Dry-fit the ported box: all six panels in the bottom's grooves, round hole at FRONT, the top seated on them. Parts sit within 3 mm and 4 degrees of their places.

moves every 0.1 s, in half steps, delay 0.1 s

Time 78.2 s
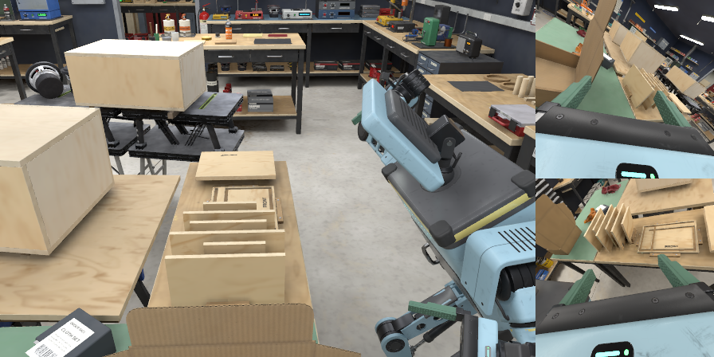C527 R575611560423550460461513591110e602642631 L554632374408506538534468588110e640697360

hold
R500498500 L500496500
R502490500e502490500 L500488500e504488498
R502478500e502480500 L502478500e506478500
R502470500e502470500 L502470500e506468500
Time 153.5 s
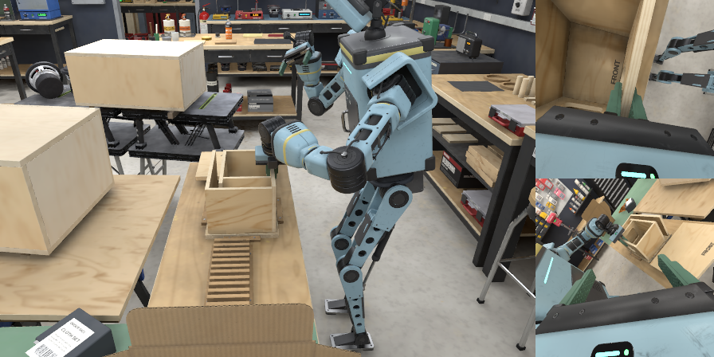C527 R525595681471539412422544545110e564648732 L502664574498594534600501504012e551617495

L500504498
hold
hold
L500492500
L500486500
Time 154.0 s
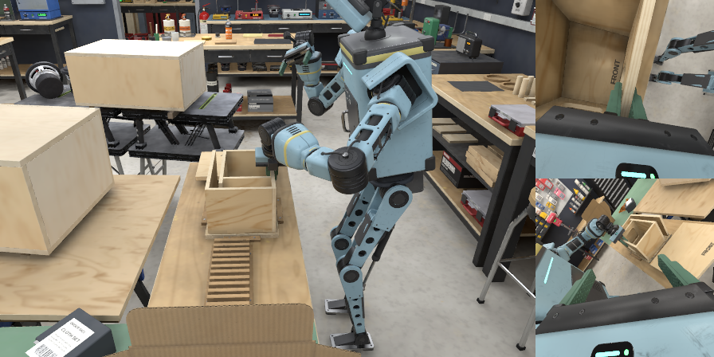C527 R525595681471539412422544545110e564648732 L502665573498594535600501504012e551617495

L500482500
L500484498
L500488500
L500494500
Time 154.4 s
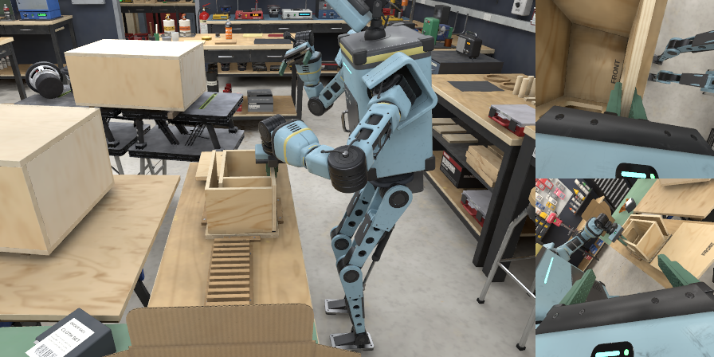C527 R525595681471539412422544545110e564648732 L502662573498594534600501504012e551616494

hold
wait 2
L500502500
L500506502498498502500
L500506502
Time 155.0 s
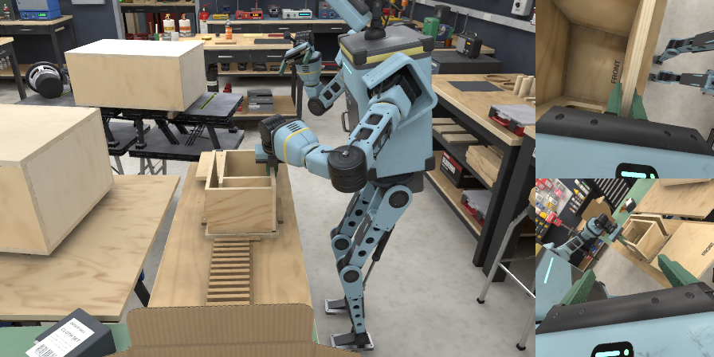C527 R525595681471539412422544545110e564648732 L502662573498594534600501504012e551616494

L500504502
L500504502
L500506500500500500500
L500508498502500500500
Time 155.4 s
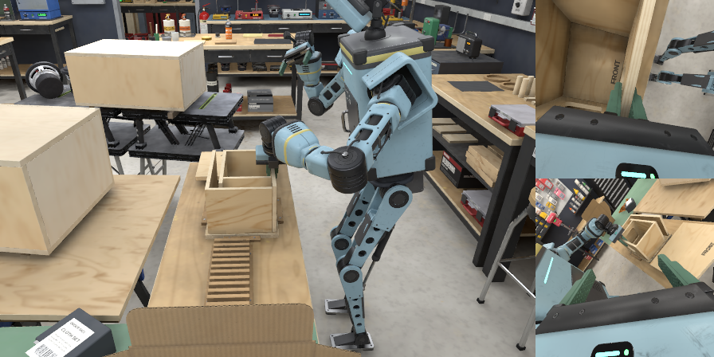C527 R525595681471539412422544545110e564648732 L503663574497594534600502504012e551617495

L500508496
L500504498
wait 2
L500494500
L500488500
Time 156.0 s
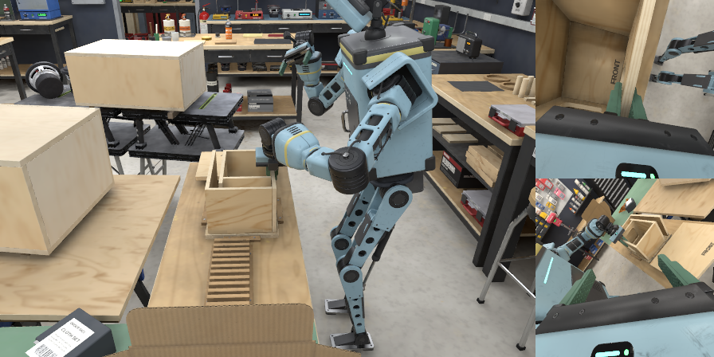C527 R525595681471539412422544545110e564648732 L502665573497594535600501505012e552617494

L500482500
L500482500
L500488500
hold
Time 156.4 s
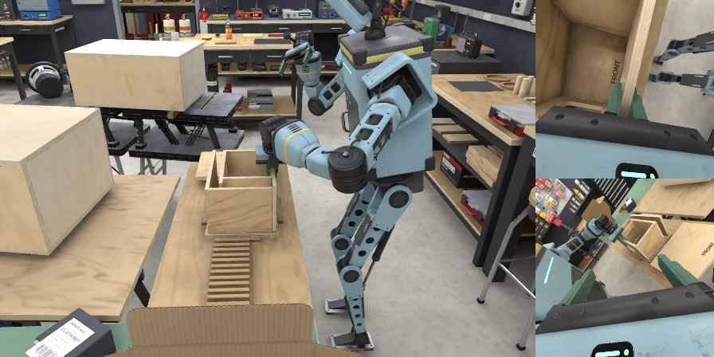C527 R525595681471539412422544545110e564648732 L502662573497594535600501505012e551616494

L500498500502500500500
hold
hold
L500500500496500500500
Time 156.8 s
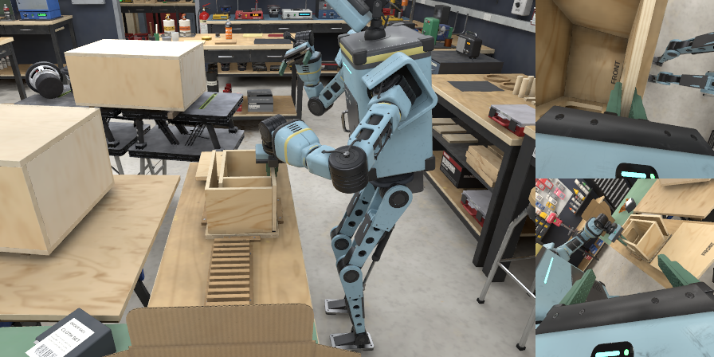C527 R525595681471539412422544545110e564648732 L502662573497593536600501505012e552616494

L500502500
L500504502498500500500
L500506502
L500506502
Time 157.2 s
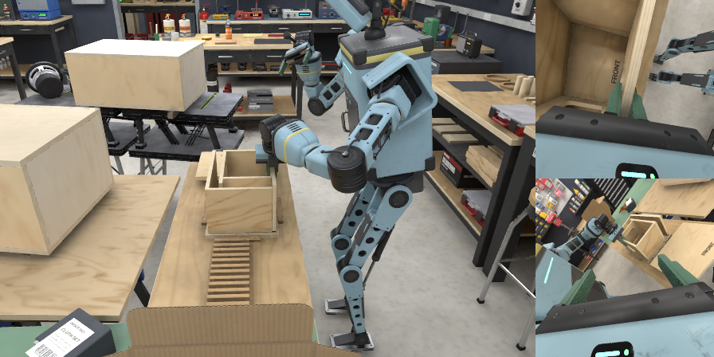C527 R525595681471539412422544545110e564648732 L502662574497594534600501505012e551616495

L500506500
L500506498502500500500
L500508496
hold
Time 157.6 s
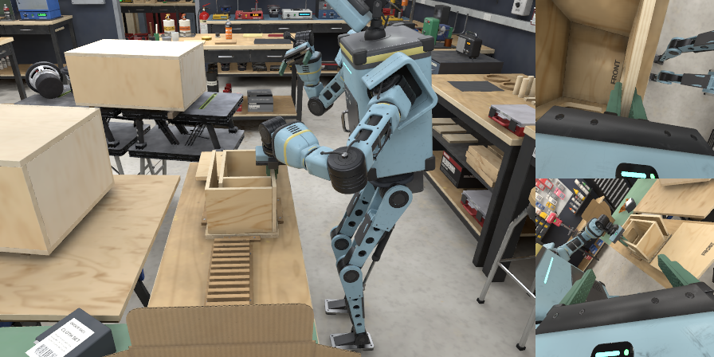C527 R525595681471539412422544545110e564648732 L502664574497594534600501504012e551617495

hold
L500500500500500500500
hold
R498502500500500498460 L500502500500500500518
R490514503497500488460
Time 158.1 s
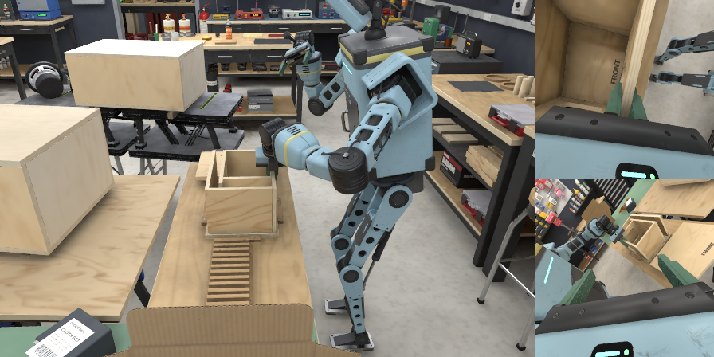C527 R525595681471539412422544545110e564648732 L502665573497594535600501505014e552617494

R480528505493500478460
R470540508489500473460e526516493
R464546508486500469460e537508510 L500496500
R464548508486500465468e533504510 L500470500
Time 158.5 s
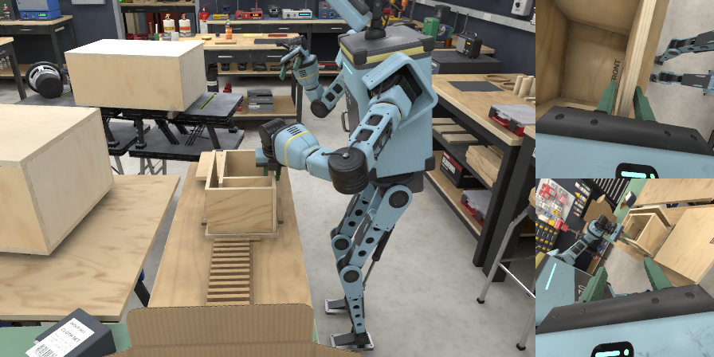C527 R520602682478538410431559541057e567650731 L502665573497594535600501505030e552617494

R464546510486502465500 L500440500
R464546508486502467500 L498412498
R462548508486500467500 L500404496502500500500
R462546508486500465500 L491400488506496502500e495456486
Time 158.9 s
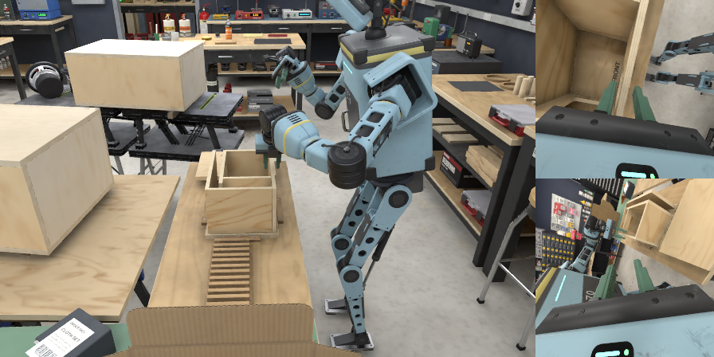C527 R512613684487533406450580534032e572652731 L502650573497594535600501505030e550613494

R464546508488500465500 L485406477512490503500
R464548508488500465500 L476424465520484507500
R462546508488502467500 L472444457527480511500
R462546508486502467500 L470456453529478511500
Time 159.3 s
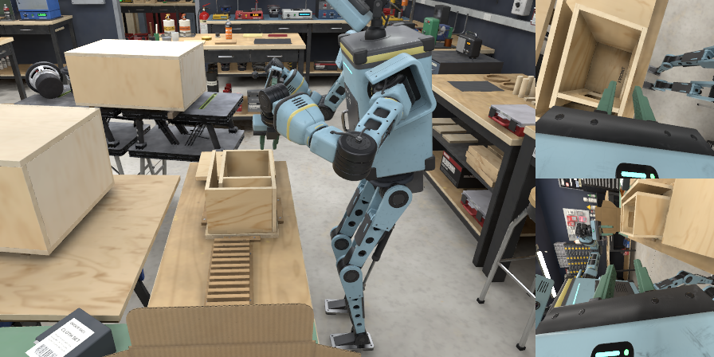C527 R504624686495525403474593526032e571652730 L499632567489589545599505514030e553604489

R462546508486500467500 L468456454529478511500
R462546508486500465500 L468456456527478511500
R460544508488500465500 L468458454527478511500
R460546508488500467500 L470458451529478511500
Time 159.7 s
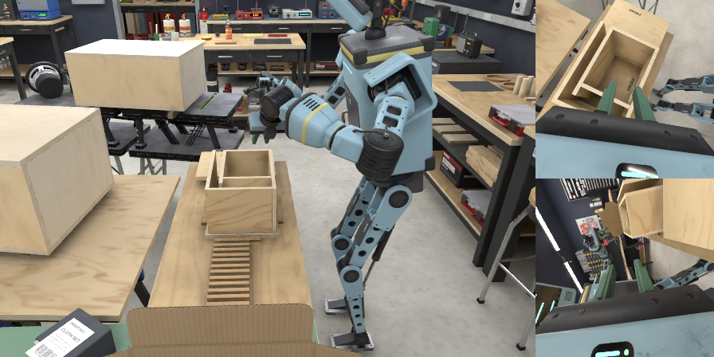C527 R496634688501516401500599516032e567653727 L492622557473576559594508532030e566600482

R462546508488500467500 L470456451529478511500
R462546508486502465500 L470456451527478511500
R460544508488502467500 L468456452527478511500
R468538506491500472500 L468456452529478511500
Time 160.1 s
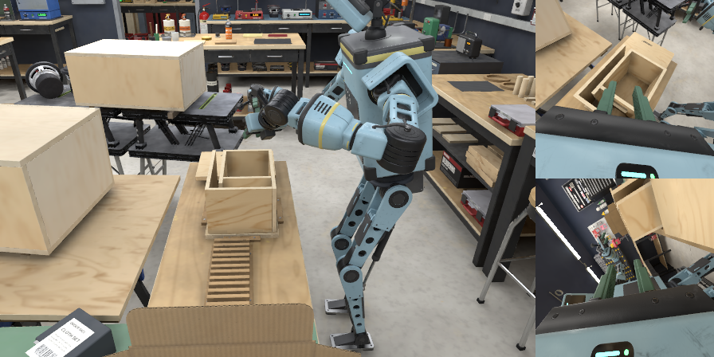C527 R488644689503505400526596506032e561651725 L486612546457560568587508548030e577594478

R476526505493500480500 L469454449529478511500
R488514503495500490500 L469456449527480511500
L472456451525480511500
L476466459520482509500
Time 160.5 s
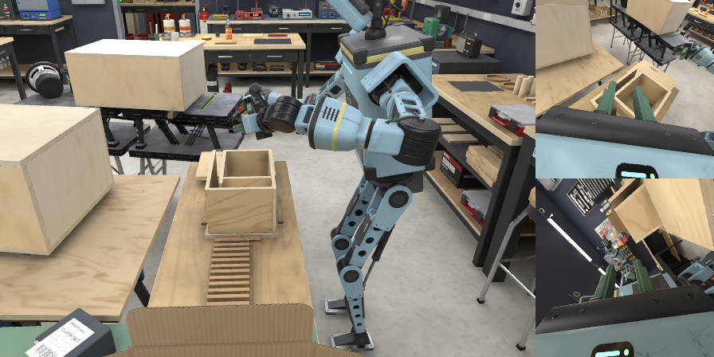C527 R483649690504500400538593501032e556649723 L479602535442541570578503563030e584589476

L482474469516486507500
L491486484
hold
hold
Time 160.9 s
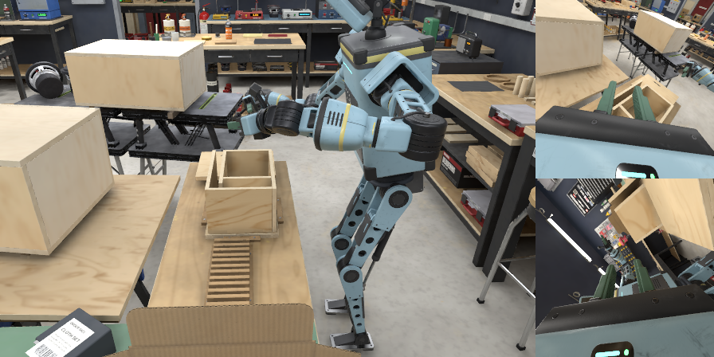C527 R483649690503500400538593501032e556649723 L476597530435532569573500569030e587586476

hold
hold
hold
L500502502
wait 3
R500506500500500498500 L498506500
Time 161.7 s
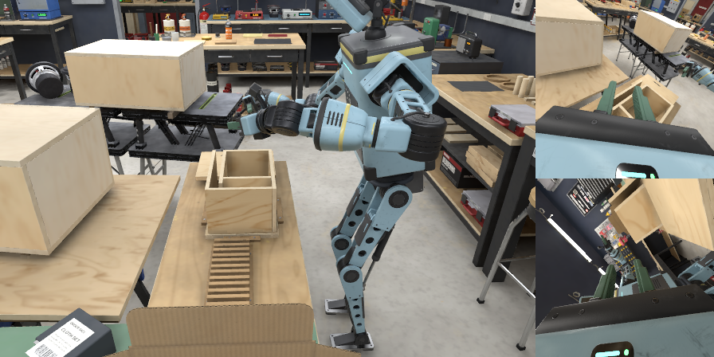C527 R483649690503500400538593502032e556649723 L476597530435532569573500569030e587586476

R500522500e500522494 L496522498502500498500e496506500
R502538500500500496500e499546490 L496538498e496510498
R502548500e500564492 L498550500500500498500e496512498
R500544500e498564492 L500542500500500500500e500510500
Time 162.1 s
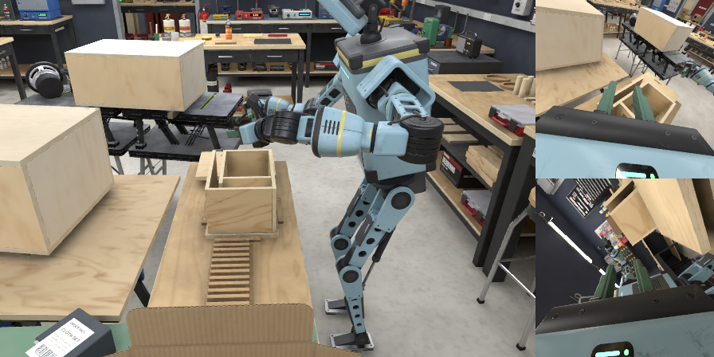C527 R484656690503500400540592502032e556654722 L475605530435532569573498569030e586588476

R500550500500500500500e498562492 L502550502e498514502
R500546500e498560494 L500546500e500518502
R500540500e498558498 L500538498e500522502
R500536500500500502500e498556498 L502536500e502524502
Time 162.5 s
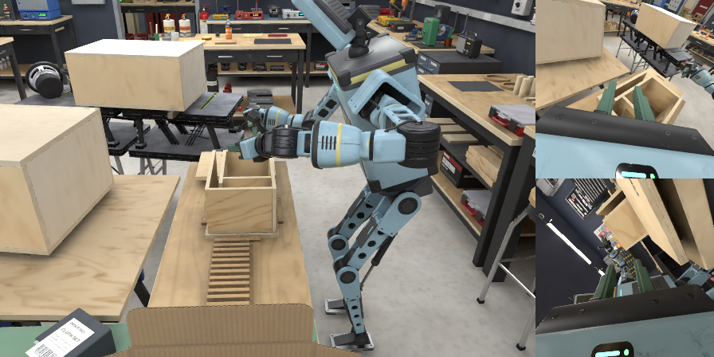C527 R484667690503500400540591502032e555668720 L475615530435533569573498569030e586591476

R500536502e498554498 L502536500e502526502
R500536500e498552498 L500536500500500502500e502530502
R498536500e498550498 L500534500e502532502
R498534500e498548498 L500534500e502532502
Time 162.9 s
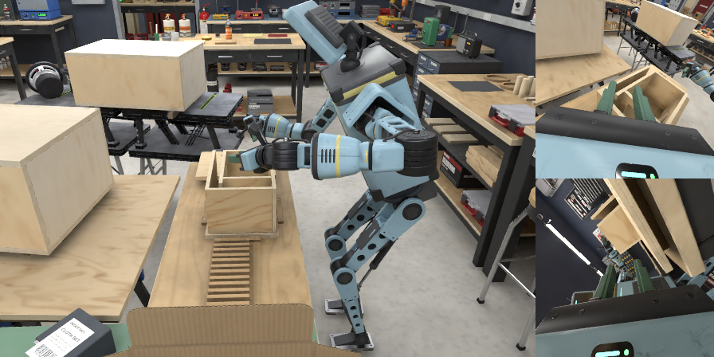C527 R484675690503501400540592502032e555680720 L476624530435532569573499569030e586597477

R500536500500500502500e498546498 L500536500e502534502
R500536500e498546498 L502536500500500502500e502534502
R500536500e498546498 L502536500e502534502
R500538500e498546496 L500538500e500536502
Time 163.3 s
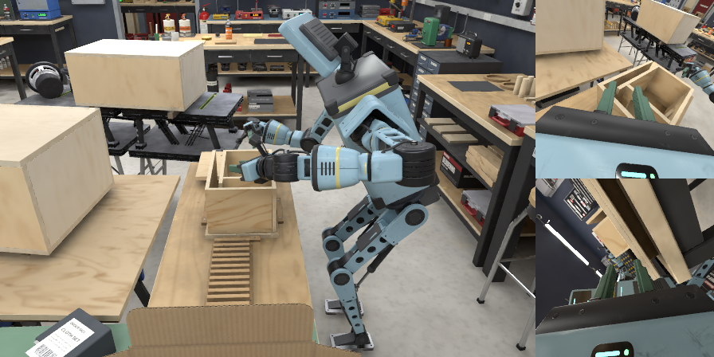C527 R484683690503501400539592502032e555690719 L476631530435532569573499569030e586604477

R498534500e496544496 L500534500e500536502
R498522500500500502500e496540498 L500522500e502532502
R500510500e498524498 L502510500500500502500
hold
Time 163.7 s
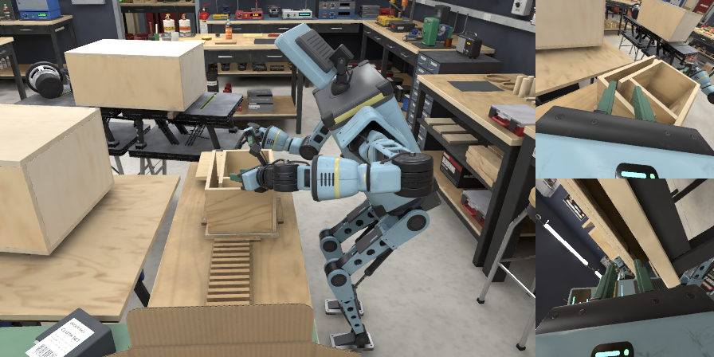C527 R483689690503501400538592502032e554700719 L476638530435532569573499569030e586612478

hold
hold
hold
R496502498500500502500
